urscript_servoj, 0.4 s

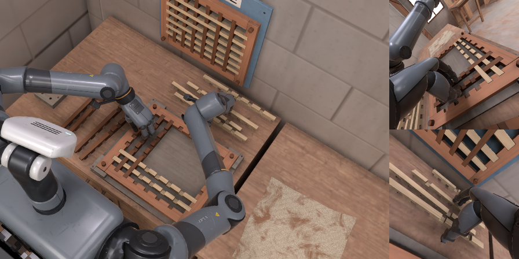R joints 53 25 -62 72 28 -62 60, 692 -39 908, -3 0 -100, 100 4 -3, 89, tips 17 -6 124, 28 99 124, 6 100 124, -13 40 66. L joints 33 65 -48 120 92 -56 -43, 454 112 940, 0 -5 -100, 1 100 -5, 19, tips 17 -29 124, 25 -64 124, 6 -65 124, -13 -40 66. Torso joints 738. Base. Camera -75 -387 2264, 43 24 -87, 59 -81 7
servoj([0.9182, 0.4349, -1.0790, 1.2627, 0.4908, -1.0776, 1.0474]) # right
rq_move(19) # right
set_thumb([0.017, -0.006, 0.124]) # right
set_index([0.028, 0.099, 0.124]) # right
set_middle([0.006, 0.100, 0.124]) # right
set_ring([-0.013, 0.040, 0.066]) # right
servoj([0.5763, 1.1282, -0.8384, 2.0957, 1.6104, -0.9728, -0.7515]) # left
rq_move(205) # left
set_thumb([0.017, -0.029, 0.124]) # left
set_index([0.025, -0.064, 0.124]) # left
set_middle([0.006, -0.065, 0.124]) # left
set_ring([-0.013, -0.040, 0.066]) # left
set_torso([0.738])
set_base([0.000, 0.000, 0.0000])

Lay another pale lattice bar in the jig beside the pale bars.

servoj([0.9261, 0.4481, -1.0635, 1.2727, 0.5171, -1.0939, 1.0250]) # right
rq_move(22) # right
set_middle([0.006, 0.098, 0.125]) # right
servoj([0.4088, 1.3265, -0.6963, 2.0843, 1.8549, -1.0029, -1.0791]) # left
rq_move(204) # left
set_index([0.025, -0.065, 0.124]) # left
set_ring([-0.013, -0.040, 0.067]) # left
set_base([0.000, 0.000, -0.0003])
